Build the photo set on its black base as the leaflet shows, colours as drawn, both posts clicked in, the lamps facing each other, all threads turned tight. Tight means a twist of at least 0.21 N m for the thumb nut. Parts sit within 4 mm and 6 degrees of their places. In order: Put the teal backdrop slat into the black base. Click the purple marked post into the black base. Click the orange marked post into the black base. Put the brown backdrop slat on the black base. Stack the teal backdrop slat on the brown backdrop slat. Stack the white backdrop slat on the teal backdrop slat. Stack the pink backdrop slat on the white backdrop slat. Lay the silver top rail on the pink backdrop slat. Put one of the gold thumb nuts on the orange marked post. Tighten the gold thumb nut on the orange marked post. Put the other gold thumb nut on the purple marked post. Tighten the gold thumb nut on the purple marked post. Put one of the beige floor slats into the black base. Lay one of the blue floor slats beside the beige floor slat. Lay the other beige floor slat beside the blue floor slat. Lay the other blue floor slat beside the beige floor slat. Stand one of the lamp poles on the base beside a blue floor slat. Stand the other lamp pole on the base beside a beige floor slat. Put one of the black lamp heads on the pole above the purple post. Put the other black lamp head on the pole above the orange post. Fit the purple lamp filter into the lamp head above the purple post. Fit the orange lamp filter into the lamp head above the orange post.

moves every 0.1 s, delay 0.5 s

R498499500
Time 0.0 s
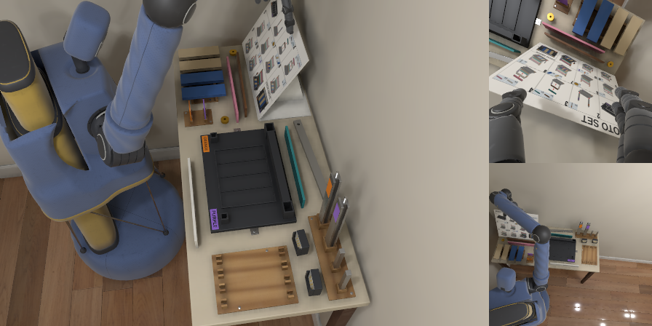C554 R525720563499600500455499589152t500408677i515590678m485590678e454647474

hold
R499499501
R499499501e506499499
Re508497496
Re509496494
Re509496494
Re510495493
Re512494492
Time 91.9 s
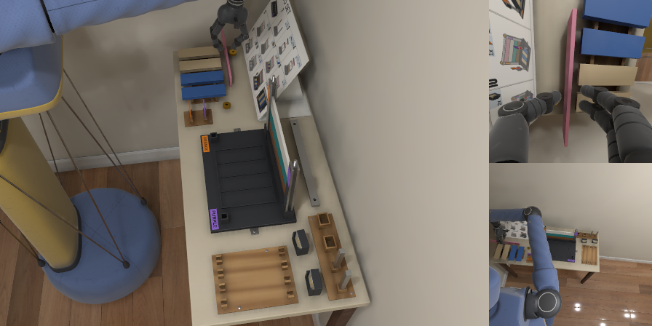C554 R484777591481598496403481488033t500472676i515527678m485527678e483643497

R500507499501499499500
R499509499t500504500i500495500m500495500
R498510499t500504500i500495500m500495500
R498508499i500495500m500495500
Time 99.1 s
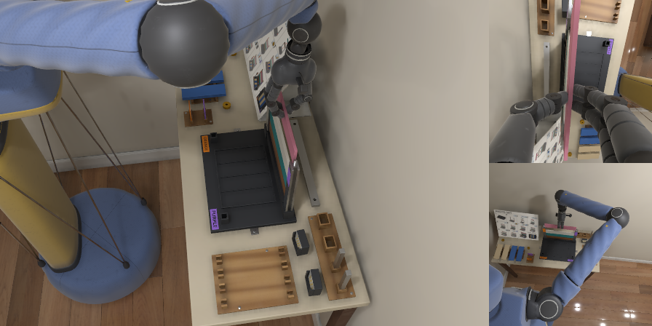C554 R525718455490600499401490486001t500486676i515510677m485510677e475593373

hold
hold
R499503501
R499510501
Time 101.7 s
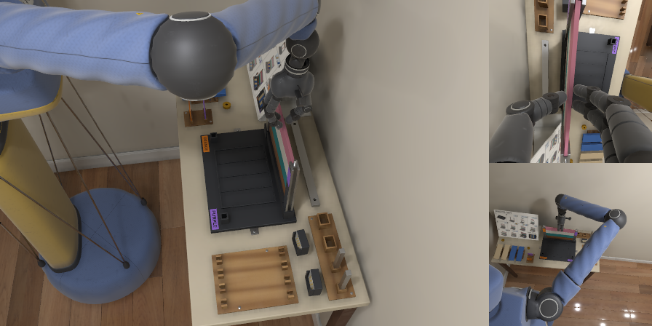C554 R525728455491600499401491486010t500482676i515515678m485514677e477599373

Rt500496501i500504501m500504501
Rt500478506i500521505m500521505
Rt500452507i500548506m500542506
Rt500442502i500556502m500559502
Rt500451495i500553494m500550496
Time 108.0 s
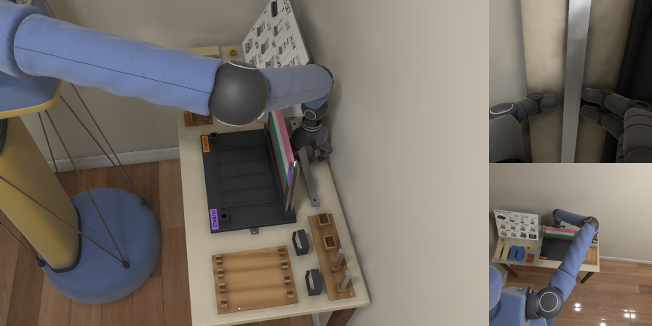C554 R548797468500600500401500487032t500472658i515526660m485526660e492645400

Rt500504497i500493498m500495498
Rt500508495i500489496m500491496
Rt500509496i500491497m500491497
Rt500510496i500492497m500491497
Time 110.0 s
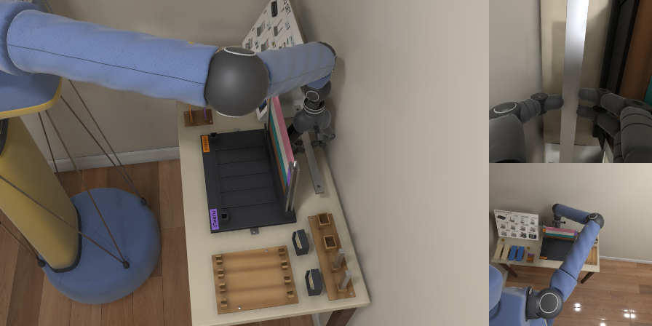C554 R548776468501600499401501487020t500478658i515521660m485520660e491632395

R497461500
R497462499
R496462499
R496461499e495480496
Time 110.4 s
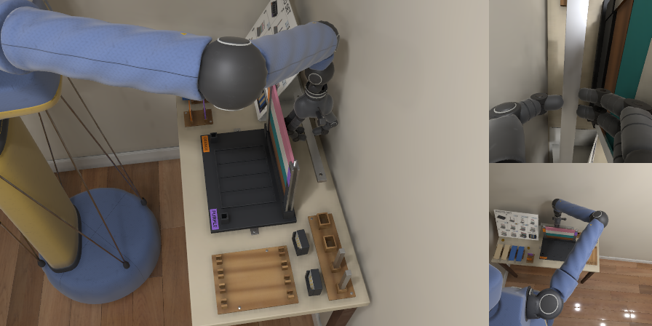C554 R547760467501600500401501487020t500478658i515521660m485520660e490622391

R495454498e493476494
R494447498e491474492
R492441495e489472491
R490438492e487471489
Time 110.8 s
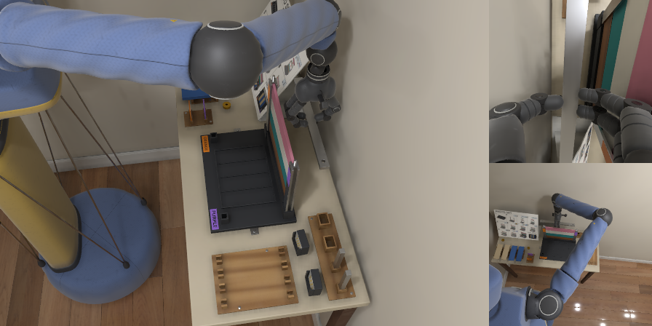C554 R547744467501600499401501487020t500478658i515521660m485520660e487613388

R488438488e485471486
R485442484e483472484
R481458477e479471480
R476482473e480480478
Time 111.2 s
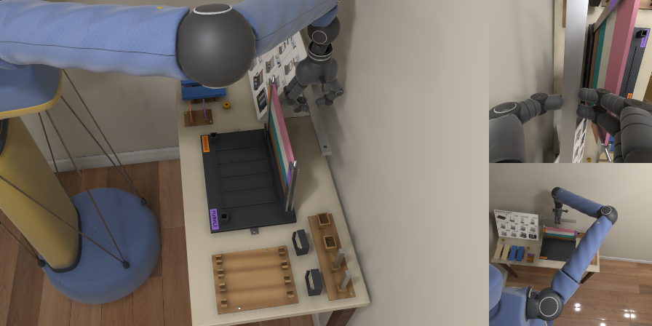C554 R545725466501600500401501487020t500478658i515521660m485520660e484602384

R475513477e488502477
R476539487e499521483
R481550500e507527494
R485548510e511525502
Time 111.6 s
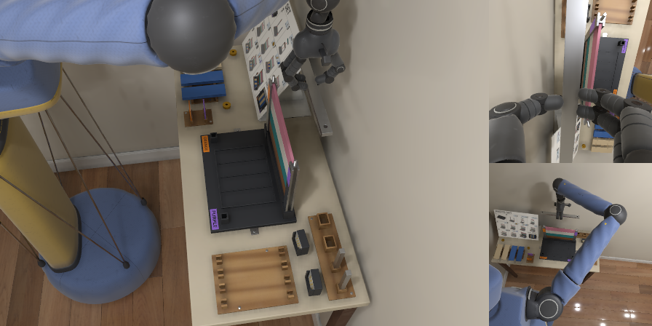C554 R540699460501600500401501487020t500478658i515521660m485520660e476589376

R489536512e510520505
R492523510e507514504
R494510506t500510496m500490495
hold
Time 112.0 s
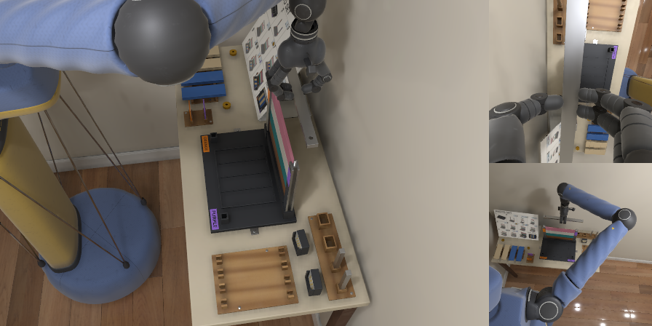C554 R530703451501600499401501487020t500478658i515521660m485520660e470587367

hold
hold
hold
hold
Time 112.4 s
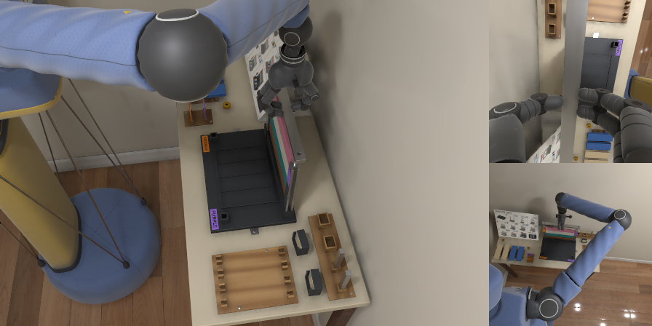C554 R526721455500600499401500487020t500478658i515521660m485520660e474595369

R499498502
hold
hold
hold
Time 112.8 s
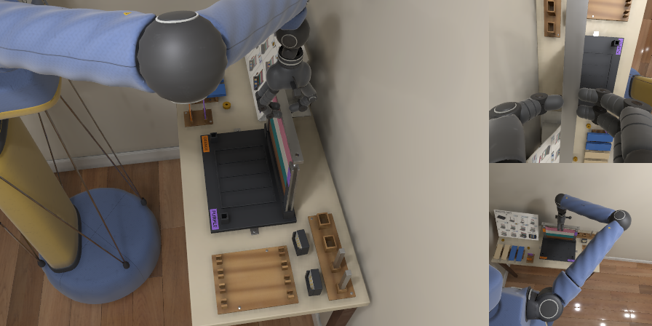C554 R525722455500600499401500487020t500477658i515521660m485520660e474596369

R498498501500499500500
R496500502501499500500
R496502502
R497503501
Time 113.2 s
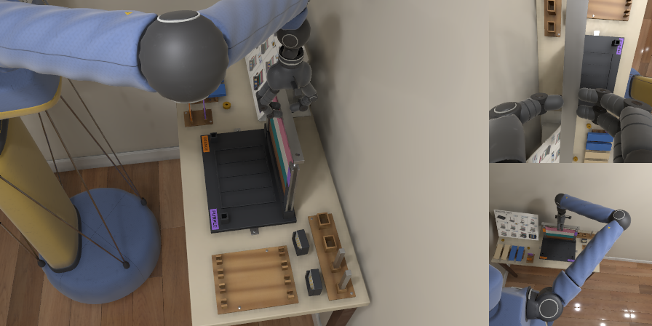C554 R526722455500600499401500487020t500477658i515521660m485520660e475596369

R498503501
R499502501
R499501501500500499500
R499501501
R498502501
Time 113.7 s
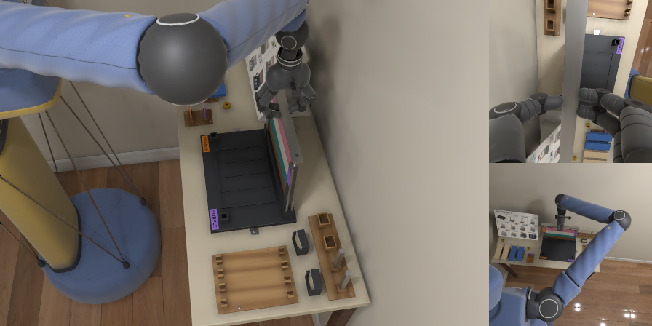C554 R525723456500600500401500486020t500477658i515521660m485520660e475597369

R498503501
R498503501
R499503501
R499503501
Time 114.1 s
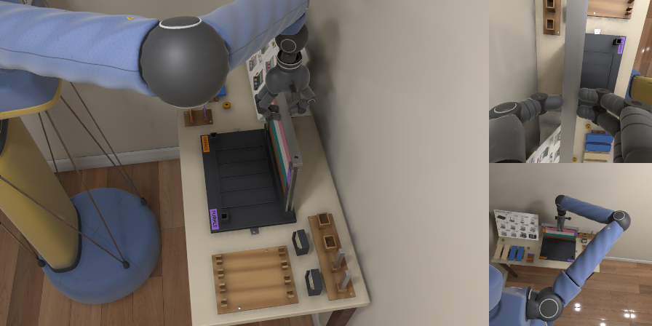C554 R525725456501600500401501486020t500477658i515521660m485520660e475598369

R498504501
R498503501
R498502501
R499501501
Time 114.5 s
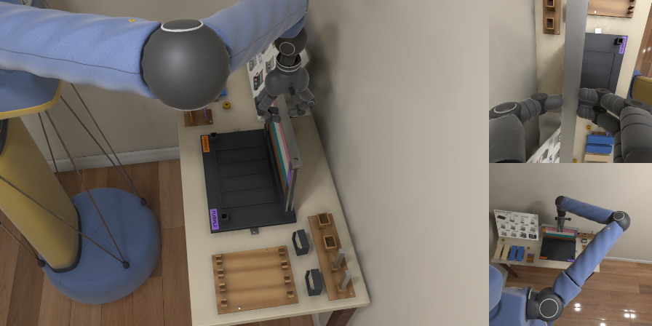C554 R525727456501600500401501486020t500477658i515520660m485520660e475599369

R499500501
R499499501
hold
hold
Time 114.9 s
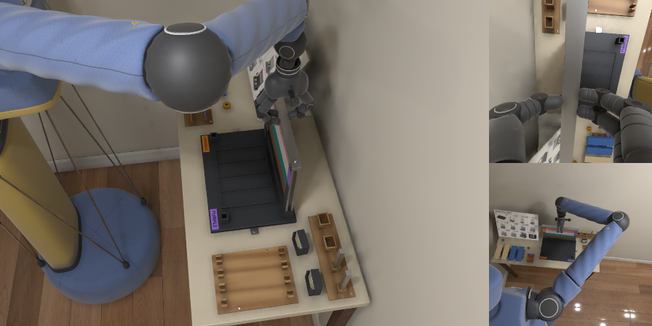C554 R525730456501600500401501486020t500477658i515521660m485520660e476601369

Rt500505498i500495498m500494498
Rt500501500i500499500m500499500
Rt500499500i500501500m500501500
R498499500t500498500i500503500m500503500
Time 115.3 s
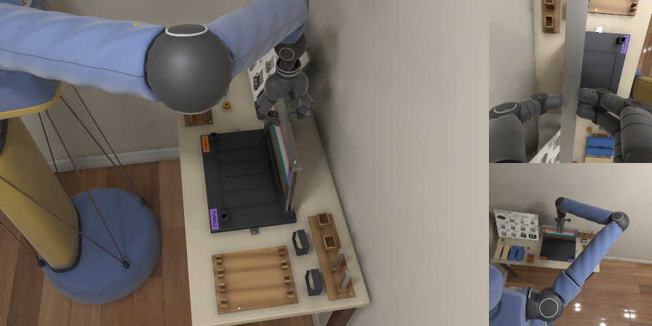C554 R525730456501600500401501486020t500477658i515520660m485520660e476601369

Rt500496500i500504500m500504500
R498496501t500493501i500507500m500508500
R498486501t500487500i500511500m500511500
R498476504500498500500t500491501e497487501
R496468515500495500500t500495500m500506500
R492468530499492500500
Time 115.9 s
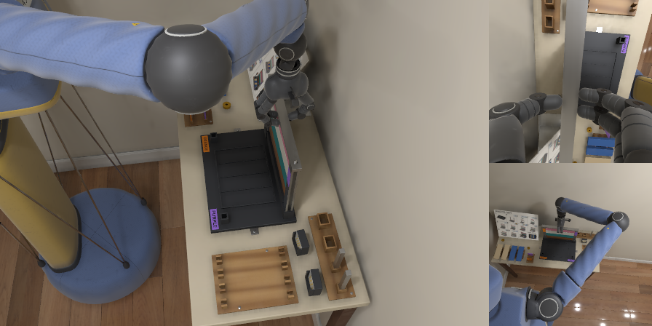C554 R525730456501600500401501486025t500475659i515523660m485522660e476601369

R490478547499490500500t500500499i500501500
R487493558499488501500e518492543
R486503562500486501500e520497549
R485510560500485500500e519503548
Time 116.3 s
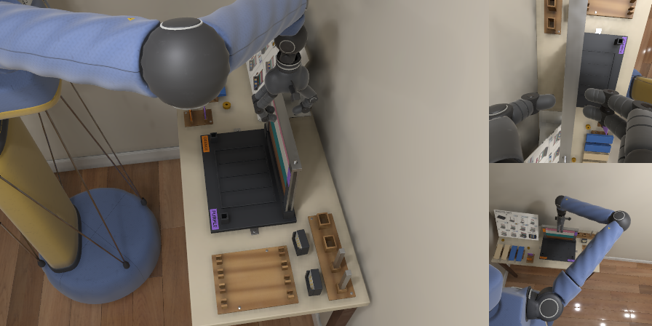C554 R525724457501600501401501484046t500464659i515533660m485533660e475598369

R484515558500484500500e518508548
R483517556501483500500e516510549
R483519556501483500500
R483521556501482499500
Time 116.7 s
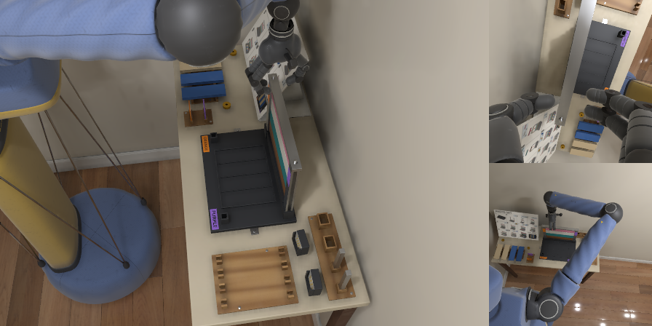C554 R521717477501600500405501468048t500464659i515534660m485534660e480592383

R483523555500482499500
R483524554500482500500e509515552
R483525554501482500500e507516551
R483526552501482500500e504516553
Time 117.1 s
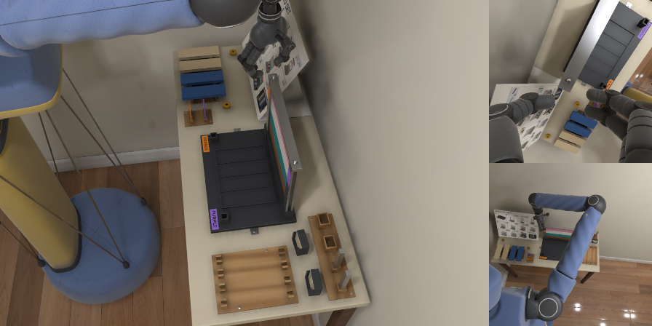C554 R515724502500600499416500446048t500464659i515534660m485534660e488593405

R483527552501482499500
R484527552501481499500
R484526552501482499500
R484528552501482500500
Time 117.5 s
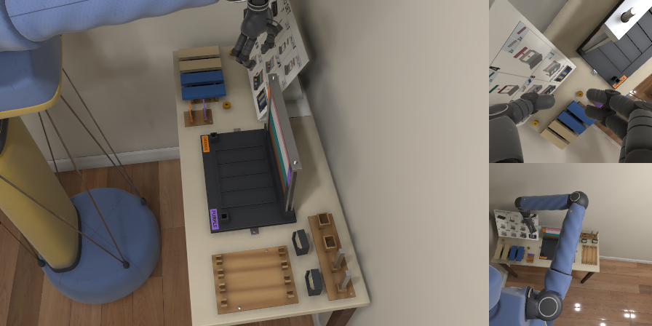C554 R508735526500600499434499425048t500464659i515534660m485534660e493599429

R485529552500482500500
R486529551500483499500e489522554
R485531551501484499500e486523554
R486532551501485499500
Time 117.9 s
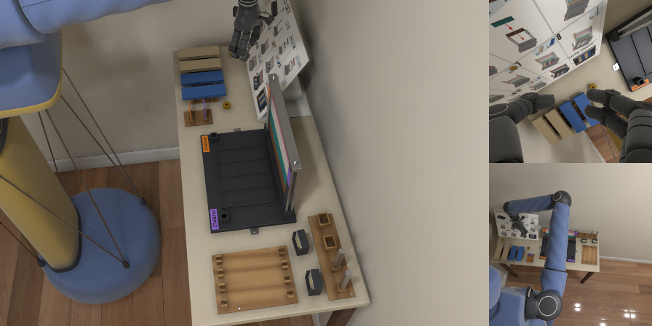C554 R501747549500600499457500410048t500464659i515534660m485534660e493605453

R487534550501485499500e484541547
R488536548501486499500e484547542
R490539542501488499500e483552537
R492538535501490499500e482549530
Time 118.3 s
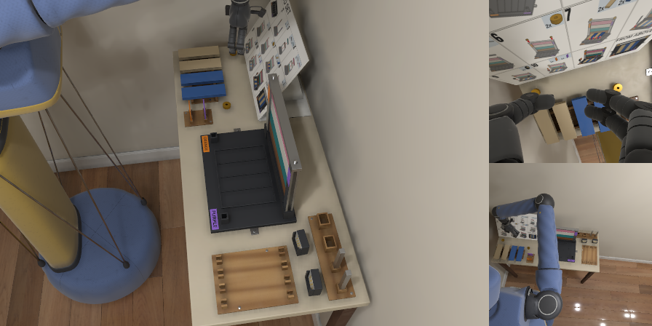C554 R496760571500600499482499402048t500464659i515534660m485534660e490615478

R494533522501493499500e487545518
R497525510501496499500e493537507
R499513502e498523499
R500503499e499507500
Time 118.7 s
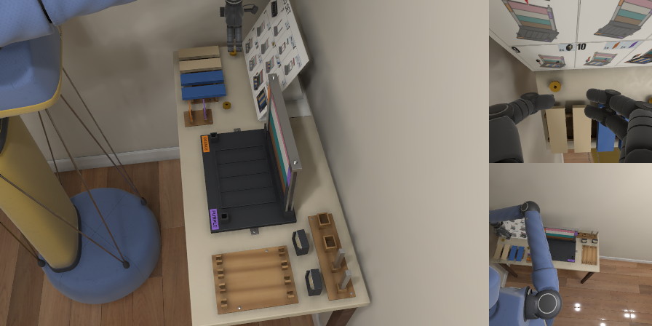C554 R491774590499600499502499400048t500464659i515534660m485534660e482630499

Re499501501
hold
hold
hold
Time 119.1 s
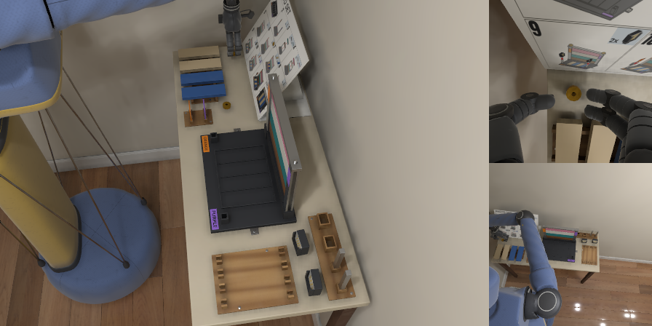C554 R488790602499600499514499401048t500464659i515534660m485534660e477648508

R500499498
R500499497
hold
hold
hold
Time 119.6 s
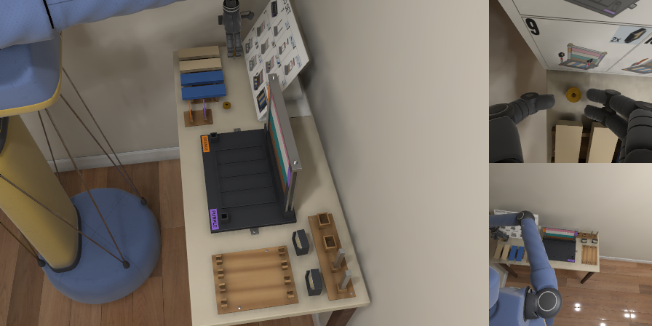C554 R488790601500600500514500401048t500464659i515534660m485534660e477649508

R499503499500500499500t500505500i500495500m500495500
R500507499
R500510499i500495500m500495500
R500511499t500506500i500495500m500495500
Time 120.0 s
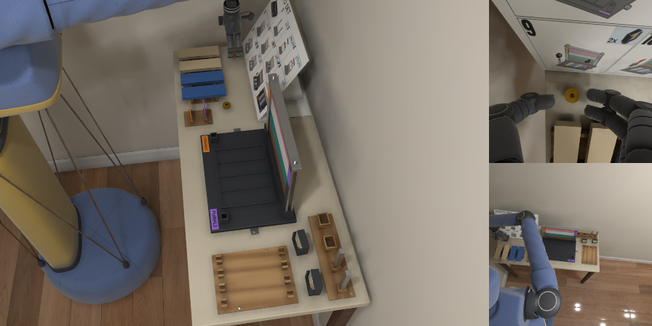C554 R489790601500600500514500401048t500464659i515534660m485534660e477649507

R499509500500501500500i500495500m500495500
R499506500t500504500i500495500m500495500
Rt500503500i500495500m500495500
Ri500495500m500495500
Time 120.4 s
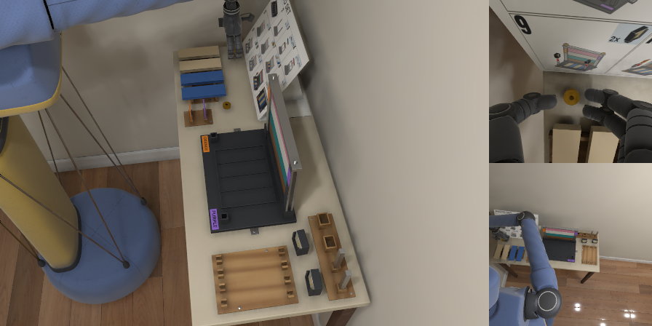C554 R489792601501600500514500401042t500467659i515531660m485531660e477650507

Rt500503500i500495500m500495500
Rt500503500i500495500m500495500
Rt500504500i500495500m500495500
Rt500504500i500495500m500495500
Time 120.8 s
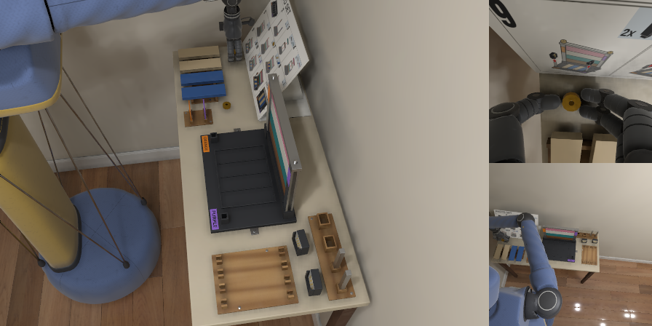C554 R489797600500600500513500401030t500473659i515525660m485525660e476654508

Rt500499500i500501500m500499500
Rt500501499i500499499m500499499
R499497500t500504497i500497498m500497498
R499492499t500505497i500495498
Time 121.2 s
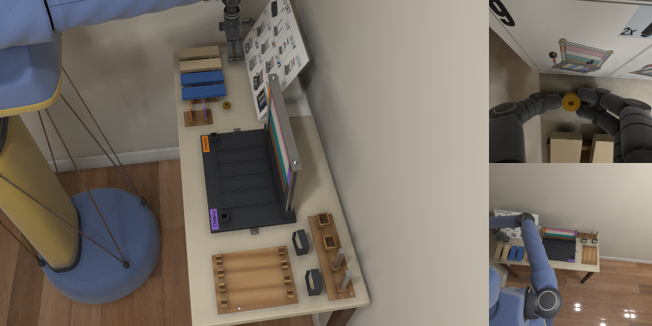C554 R489796600500600500513500401021t500476659i515519660m485519660e476654508

R500482497500498499500t500504498i500497498
R502471493500497499500t500504499i500496499m500496499
R504460482500495500500
R507453470499492501500t500505499i500496499
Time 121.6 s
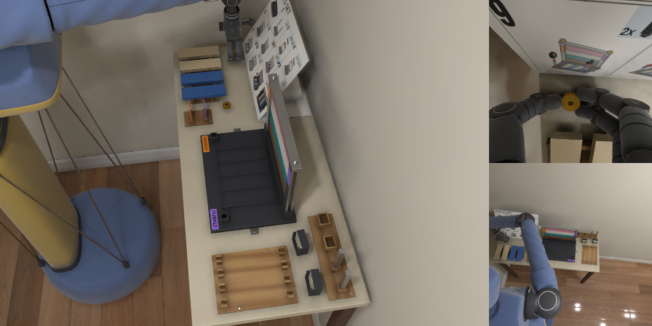C554 R489796600500600500513500401020t500476659i515519660m485518660e476654508

R511452460499489501500t500505498i500495498m500496498
R512452455500488501500t500506498m500495498
R511455453500488501500t500506497
R511456452499487501500t500507497i500494497m500494497
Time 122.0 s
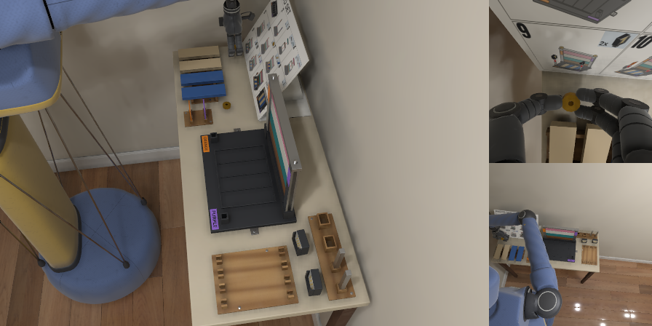C554 R490788598501600500516500401018t500477658i515518660m485517660e478648506

R511457452499486501500
R511457452499485501500
R510458452498485501500
R510458451498485500500
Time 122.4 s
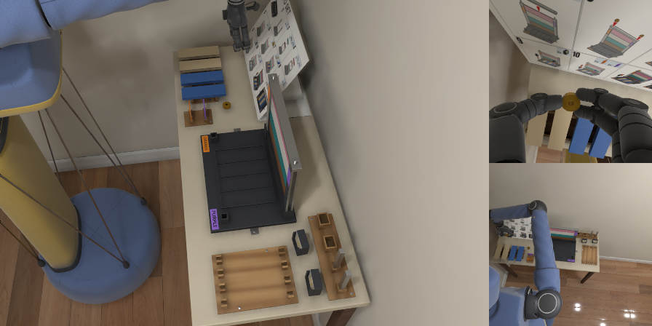C554 R495767581502600501531500405017t500477659i515518660m485517660e487630489

R510458451499485500500
R510459450499485501500
R511461449499485501500e493466453
R511464449499486501500e491468453
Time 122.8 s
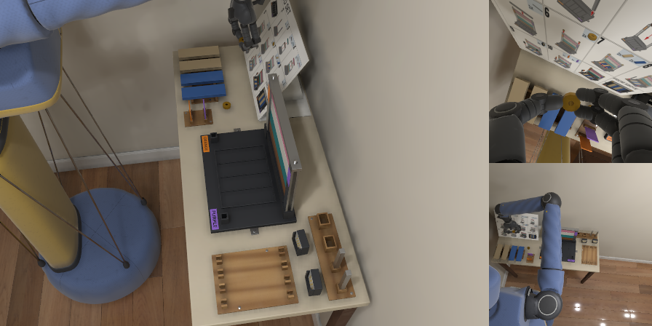C554 R499749560501600501551500414017t500478658i515517660m485517660e492612467

R513467447499486501500e490473452
R516470445499486501500
R517476442499487501500
R518481442499488500500
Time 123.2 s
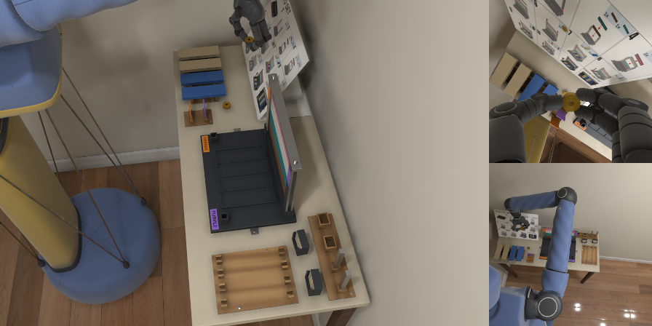C554 R503734541502600501567500426017t500478658i515517660m485517660e492595446

R518492443499490500500
R516504450499492500500e492500465
R510514467499494500500
R505517485499496500500
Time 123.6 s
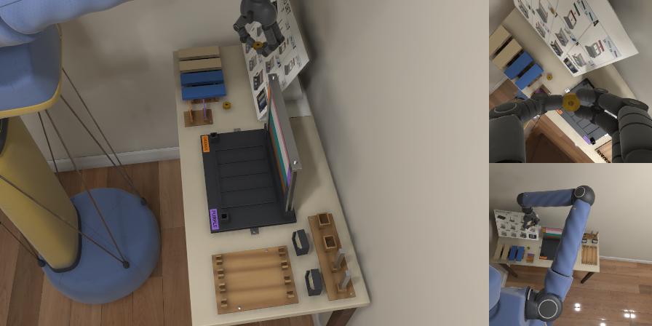C554 R510718515501600501582500443017t500478658i515517660m485517660e487582423

R501512496499498500500
R499504501
hold
hold
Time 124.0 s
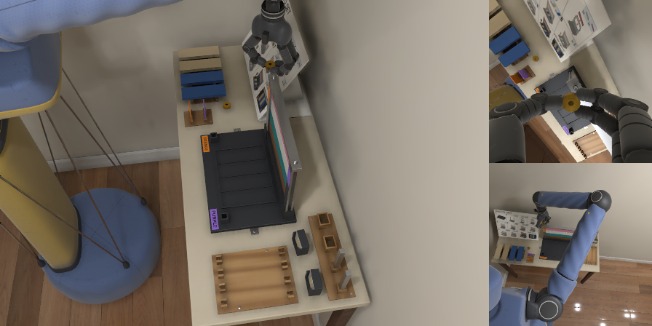C554 R518717491501600501590500456017t500478658i515517660m485517660e482578403

hold
hold
hold
R498498503
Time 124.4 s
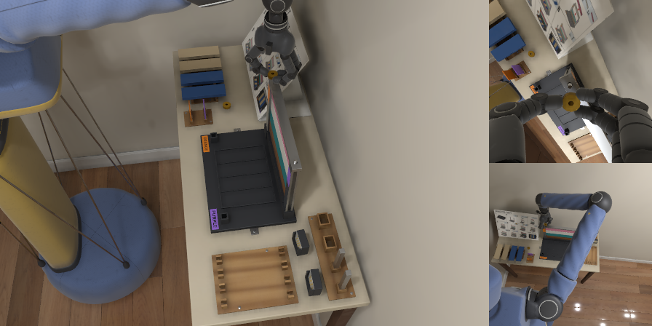C554 R519722489500600501591500458017t500478658i515517660m485517660e482581401

hold
hold
hold
hold
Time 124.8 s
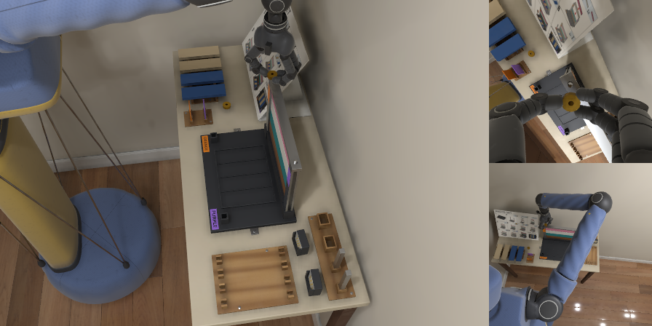C554 R518722489500600501591500458017t500478658i515517660m485517660e482581401

R499499503
R500500505
R501500507
R501500507
R500499506499500500500
